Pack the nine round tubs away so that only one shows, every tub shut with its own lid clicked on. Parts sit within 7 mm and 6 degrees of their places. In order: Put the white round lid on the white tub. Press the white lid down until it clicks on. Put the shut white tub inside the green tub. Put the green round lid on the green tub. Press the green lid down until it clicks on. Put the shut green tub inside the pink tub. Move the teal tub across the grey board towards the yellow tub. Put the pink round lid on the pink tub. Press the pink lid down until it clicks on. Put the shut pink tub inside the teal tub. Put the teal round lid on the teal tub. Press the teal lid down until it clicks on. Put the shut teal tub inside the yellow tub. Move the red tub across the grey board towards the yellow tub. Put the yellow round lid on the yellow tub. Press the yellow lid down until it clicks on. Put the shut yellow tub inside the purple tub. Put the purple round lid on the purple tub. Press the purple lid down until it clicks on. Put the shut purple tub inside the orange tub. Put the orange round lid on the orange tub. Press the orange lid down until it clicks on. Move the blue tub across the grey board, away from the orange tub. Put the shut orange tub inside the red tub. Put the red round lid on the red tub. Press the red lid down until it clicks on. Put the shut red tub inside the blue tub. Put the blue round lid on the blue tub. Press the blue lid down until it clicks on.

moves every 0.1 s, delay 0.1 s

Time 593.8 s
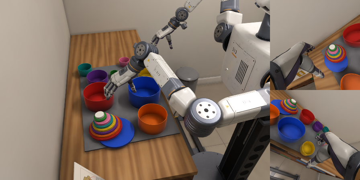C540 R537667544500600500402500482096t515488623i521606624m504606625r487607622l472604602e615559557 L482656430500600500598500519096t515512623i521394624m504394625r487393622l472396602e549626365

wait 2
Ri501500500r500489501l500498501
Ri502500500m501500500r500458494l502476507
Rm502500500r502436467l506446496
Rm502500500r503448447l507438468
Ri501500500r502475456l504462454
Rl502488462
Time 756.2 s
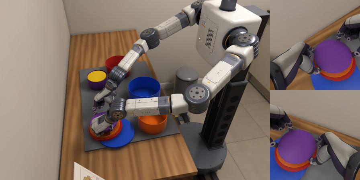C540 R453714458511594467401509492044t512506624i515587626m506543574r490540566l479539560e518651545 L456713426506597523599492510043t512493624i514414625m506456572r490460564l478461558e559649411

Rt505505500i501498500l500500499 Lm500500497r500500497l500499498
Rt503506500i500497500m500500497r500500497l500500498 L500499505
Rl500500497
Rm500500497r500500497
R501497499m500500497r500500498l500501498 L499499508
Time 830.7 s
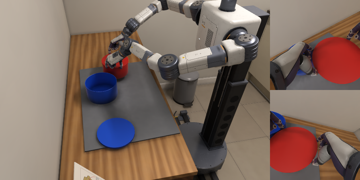C540 R463698581495595470401499514049t500505623i512593625m506544566r490541559l479541553e549632648 L462698543496595529599501512050t498496622i512406625m506455566r490459559l479460553e537647464

Ri504493501m500500501l500500501 Lt516494503r499499498
Ri504494501r500501501 Lt516496503i503506502m500500499
Rt515501502m500499502 Lt516498503i503505502m500500501r500500501
R501492488t515500502r500500501l501499501 L504490511i504505501m500500503r500500502l500500501
R501484488i504495501 L504483510t517494502i504509501
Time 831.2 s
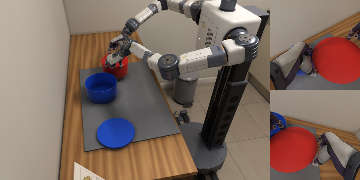C540 R463697581495595470401499514049t500504623i512593625m506544567r490542560l478541554e549632647 L462698543496595529599501512050t498496622i511406625m506455565r490458558l478459552e537646464

R501473488m500500501r500500501l501499501 L504472510t517493502i504510501m501500500r500499500
R501466487r500500501 L503465509m500500498r500499498l500500499
R500462485i504494501m500500501 L503460507m500500497e495478498
R499461483498498500500 L502459505502500500500t516495503i503508501e494469497
R497462480 L501461502t516496503i503507501e494468497
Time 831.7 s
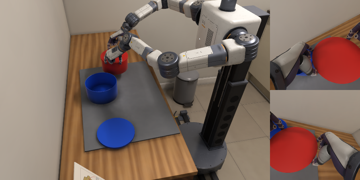C540 R462685580495595470401499514049t500504623i512593624m506544569r490541561l479540555e549629648 L461685542495595529599501512050t498495622i512407625m506456564r490457557l478459552e535639461

R495463476498497500500 L500463498502499500500t517497503i504506501m500500501r500500501e496473495
R493469470498496500500 L498469492502499499500t517495502i504507501m500500502r500501501l501500501
R490474464498495500500t515500502i504495501 L496475486502498499500t517493503i504509502m500500501l501500500
R488483459498495500500m500500501l500500501 L494482481502498499500m500500499r500500499
R487489456498495500500 L493488478502497500500t517494503
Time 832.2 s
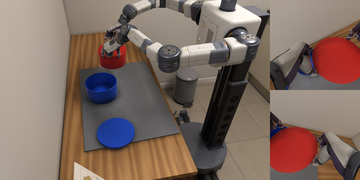C540 R459672572497595470401500511050t500504623i512593624m506544569r490541561l479540555e542628643 L459672534495595529599500516050t498495622i511406625m506456565r490458558l479459552e534630454

R487495455499495500500t515499502r500500501e470500476 L493494477502497500500i504510501
R487497455499495500500 L493497477502497500500
R487498455498494500500 L493498478502497500500t517493502m500499499r500499499l500499499e503498485
R487499455498494500500t515501502 L493498478502497500500
R487500455498495500500i504494501 L493499478502497500500
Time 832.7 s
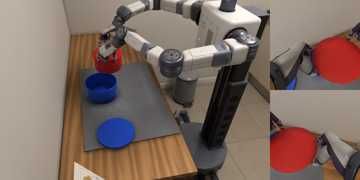C540 R451671556500595470400501504050t500504623i512593624m506544570r490541562l478540556e529629632 L454671519494595529598499522050t498495622i511406625m506455563r490457557l478458551e536630445

R488501455498495500500m500500499r500500499 L493500478502497500500
R488501455498495500500l501500499 L492501478502497500500t517496503i504507502
R488502455498495500500t515500502i503495501 L492501478501497500500t517498503i504506502m500501502r500501501l500501501
R489504457498495500500t515499502i503496501m500500501 L492503480501497500500i504506501m500501503r500501502l501501502
R491506461498495501500r500500501l500500501 L493506483502498500500t517496502i504509501m500501503
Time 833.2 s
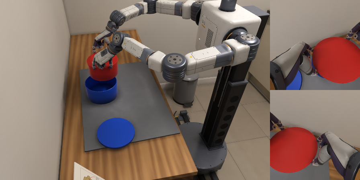C540 R444673540502595470400502498050t500504623i512593624m506544569r490541561l479540555e520631619 L450673503493596529596499528050t498495622i511405625m506455564r490457557l478459552e538632438

R494507467498496501500m500500502 L495507489502498500500t517494502i504510501m500500501
R497507473t515500502i504495501 L497507496m500500499r499500499l500500499e501501498
R500503480499498500500t515501502i504494501m500500499 L499503503m500499498l500499499
Rr500500499l500500499 Lt517496503i504507502
Lt517498503i504506501m500500501
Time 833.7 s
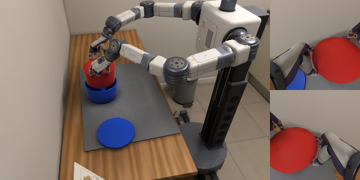C540 R441678532503595470400502495050t500504623i512593624m506544570r490541562l479540556e517633613 L448677495493596528595498531049t498495622i511406625m506455565r490458558l479459552e540633435

Rt515500502 Li504505501m500501502r500500501l500501501
R504497489t515499502i504496501 Lt517495502i504508501r500500502l500501502
R503497489m500500501r500500501l501500501 Lt517494503i504510502r500500501l500501501
R503500489 L501499511t517493503m500500498r500500499l500500499
R503504489 L500504511m500499498r500499498
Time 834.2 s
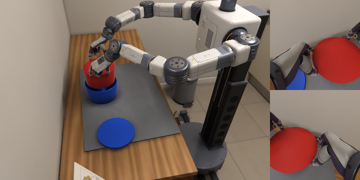C540 R441678531503595470400502495050t500503623i512593624m506544570r490541562l479539556e516633613 L447678495493596528595498531049t498495622i511406625m506456566r490458558l478459553e540633435

R503511490497499501500t515500502i504495501 L500511512501501501500m500499498l501499498
R503517490 L501517512i504510501r500499499
R503523490t515501502 L501522512
R503525489r500500499e499510494 L501525511
R504527489t515500502e499509494 L501526511
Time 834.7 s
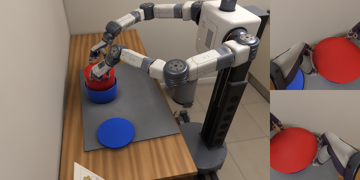C540 R440687532503595469400501495050t500504623i512593624m506544570r490541562l479540556e517638612 L447687495492596528595499531049t498495623i511406625m506455564r490457557l479458551e540638436

R504526489 L502526511
R504524490498497500500i504496501 L502524511502503501500
R503521491498493500500t515499502r500500501 L502520510502506501500
R503516493499490501500m500500501 L501515509502509501500
R503512493499490501500 L501511508502510501500
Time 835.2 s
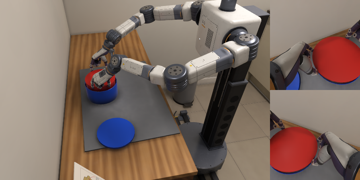C540 R440700532505595469401501489050t504503623i512593624m506544570r490541562l479540556e518642612 L447699494494596528596499526050t502496623i511406625m506455564r490457557l479458551e541644437

R499505501498487501500t511501501 L501505499502513501500
R494501517498483500500i503495501m500500499 L502500483502517501500
R491497524498483500500r500500499 L502497476501517501500e506497480
R493497520499489501500t503503501i502497501 L501498480i502506501m500500499r500500499
Rt501499500i501502500m500500504r500499503l500499502 L500500492500504500500t501508499i500494499m500501508r500502506l501502506
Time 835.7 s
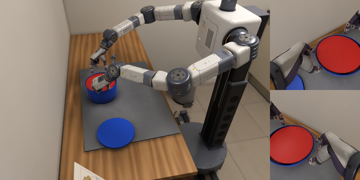C540 R438701539511595470405501468047t514504624i515588625m506544570r490541562l479540556e519643614 L448701488499595530600500506039t515489625i515416626m506455564r490457557l479458551e544644431

Li500493499
Rl500500502 Lm500500507
Ri500501500r500500502l500500501 Lm500500505r500500502
Rl500500501 Lr500500502l500500502
R501493498 L501493498r500500502
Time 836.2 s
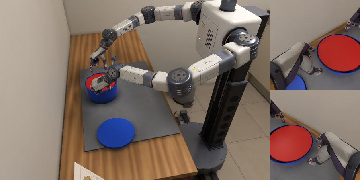C540 R438701539511595469405500468050t515502624i515591625m506544574r490540566l479539559e519643614 L448701487499595531600499505050t515498624i515409625m506456574r490459563l479461557e544644431

R502485494i500501500 L502485494r500500502l500500502
R506480481500501500500 L506480481500499500500
R512483466501502500500t500499500 L512483466500498500500t500501500i500499500r500501501
R517491452501502501500 L517491451500497500500
R519497445501503501500 L519498444500497500500i500499500r500501501e525496459
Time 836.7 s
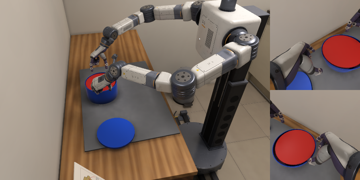C540 R442694528509595470405500469051t515502624i515592625m506544574r490540566l479539559e517641611 L452694477498595530600499507051t515498624i515408625m506456574r490459565l479461559e549642421

R520503443501503500500e488501471 L520503442499497500500e528497460
R520504443501503500500t500499500i500501500e487502467 L519504443t500501500i500499500e531497463
R520504443501503500500e488503463 L520504443499498500500e531499466
R520503443501503501500t500499500i500501500e490506461 L520504442500497500500t500501500i500499500e532499468
R520507443501503501500i500501500e491507458 L520507442500497500500e531499472
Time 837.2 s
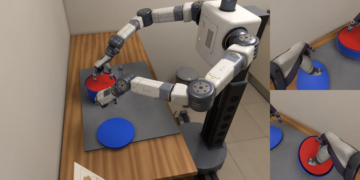C540 R451696502507595471403500474052t515501624i515593625m506544574r490540566l479539559e512642595 L462696449497596529599500512053t515499624i515407625m506456574r490460566l479461559e563641404

R520511444501503501500t500499500 L519512443499497501500t500501500i500499500
R519519446501503500500 L519519446499497500500
R518525448501503500500t500499500i500501500 L518525448499497500500t500501500i500499500
R517530452501503500500 L517529451500497500500
R516532453e506516453 L516532452
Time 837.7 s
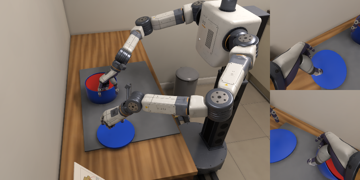C540 R460705477506596472402500479054t515500624i515594625m506544574r490540566l479539559e511649573 L470705424495596528599501516054t515500624i515406625m506456574r490460566l479461559e576643395

R515532460501502501500 L514532459500498500500
R511529467 L511530467499498501500e510508497
R508526477500502501500 L508526477
R505521486 L506521485
R503514493 L503513492
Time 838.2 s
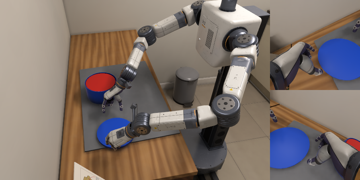C540 R466718462504596473402499482054t515500624i515594625m506544574r490540566l479539559e515655557 L476718409493596527598501519054t515500624i515406625m506456574r490460566l479461559e581648393

L501506498
L500501500
hold
hold
R500508500t500501500i500499500 L499507500t500497500i500503500
R500515500t500506501i500494501m500500498r500501498l500501499 L498515501500499499500t500493501i500507501m500500498r500500498l500500499
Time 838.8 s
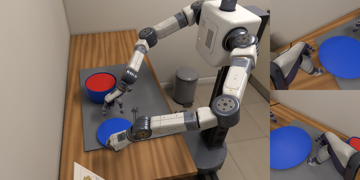C540 R466719461504596472402499482054t515500624i515594625m506544574r490540566l479539559e516656556 L476720409493596527598502519054t515500624i515406625m506456574r490460566l479461559e581649394

R500519499t500503500i500497500m500500501r499500500l501500500 L499519502t500497500i500504500m500500499r500500499l500501500
R499516499t500504500i500496500m500500499r500500499 L499516503t499500500i500499500m500501500r500500501
R500513498t500498500i500502500m500500501r500500501l500500501 L500512502t500502500i500497500m500500501r500500501l500500501
R502509496t500499500i500501500 L499509504i500498500
R502505493 L499505507
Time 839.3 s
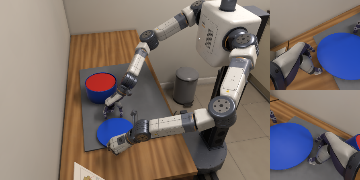C540 R466727461504596472402499482048t515504625i515590626m506544573r490540566l479539559e518659554 L476727409494596527598501520050t515497625i515409625m506457574r490460566l478461559e580652396

R501502491 L498502509
R502501489 L498500510
R502501488500500500500t503501500 L497500510
R502500490 L498499508t501498500i500503500l501500499
R503498492t505506501i502495501m500500499r500500498l501500498 L498497506t502495501i501506501m500500497r500500497l501500497
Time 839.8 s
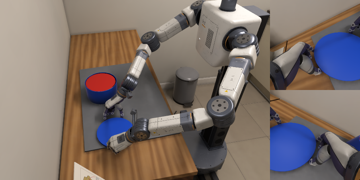C540 R466727458504596473402499482052t510500624i513592625m506544574r490540566l478539560e520660549 L475728413494596527598501520051t512498624i513408625m506456574r490460566l478461560e578652397

R503496494t505507501i502494501m500500497r500500497 L498495505
R503493494l501500497 L498493506i503506501m500500497r500500497
R503488495m500500497r500500497e495492500 L499489506m500500497r500500497l500500498
R503484495m500500497r500500497l500500498 L499486506e500491496
R503484495 L499486506t505495500m500500497r500499498l500499498
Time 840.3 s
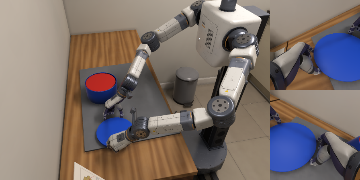C540 R466725457504596473402499482050t510502624i512591625m506544571r490540563l479539557e518658550 L475725412494596526598501521050t510498625i512410625m506456570r490460562l479461556e579650395

R503487495m500500497r500501498l500501498 L499488506
R502491495 L499492506
Lm500500498r500499498l500499499
Rr499501498l500501499
Lt504496501i503505501m500500499r500499499
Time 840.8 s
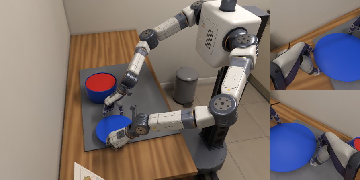C540 R466721458504596473402499482050t510502624i512591625m506544567r490541560l479540554e517656551 L475721413494596526598501521050t511497624i512409625m506456567r490459560l478459554e579648394

Lt504497501i503504501m500500501l501501500
R502495497 L498497508i503503501m500500502r500500501l501501501
R501489501 L497491512t504496501i503505501
R498482509499499499500 L494483520i503506500
R495476516 L492477527501501499500t505495500m500500499
R493472522500499498500 L489474533r500500499l500500499
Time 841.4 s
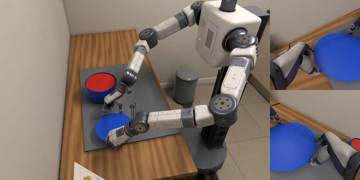C540 R465717461504596474402499482050t510502624i512591625m506544567r490542559l478541554e515654557 L474717416494596527598501521050t510497625i512409625m506456568r490459560l479460555e578647394

R492471526 L488472536
R492472527e490484529 L488473538501501499500i503504501
R491472527499499498500e492483530 L487473538t505497501i503503501m500500501r499500501l500500501
R491472527e493483528 L487473538501501499500t505498501i503502501m500500502
R490472528499499498500 L487474539501501499500m500500503r500500502l500500502
